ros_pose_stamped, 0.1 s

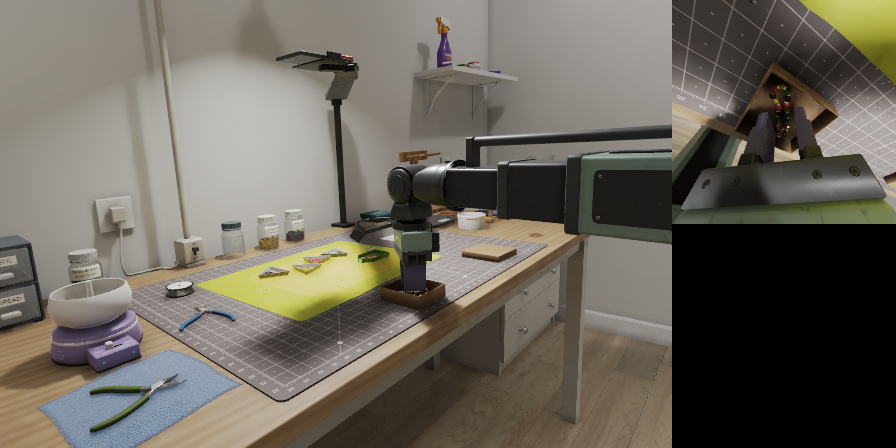R 593 -75 38, 0 0 -100, 70 -71 1, 27. Base. Camera 161 552 293, 70 -70 -18, -71 -70 -6
pose: {position: {x: 0.5934, y: -0.0753, z: 0.0376}, orientation: {x: 0.925, y: 0.380, z: 0.001, w: 0.003}}
gripper: {position: 0.0267}
base: {forward: 0.0000, left: 0.0000, turn_left: 0.000}

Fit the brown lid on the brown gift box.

pose: {position: {x: 0.5932, y: -0.0758, z: 0.0658}, orientation: {x: 0.925, y: 0.380, z: 0.001, w: 0.003}}
base: {forward: 0.0000, left: -0.0002, turn_left: 0.000}
